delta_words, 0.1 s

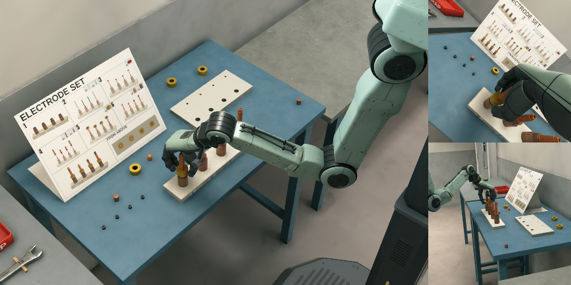R -92 1313 1098, 1 100 1, -83 0 55, 36, tips 17 27 148, 31 83 150, 8 82 150, -13 52 68. Base. Camera 1402, 0 74 68, 100 0 0

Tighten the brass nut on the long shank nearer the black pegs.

R down 1 ccw 15 tipleft 1 open 3t502499500i500501500m500503500r500499505 B500500500
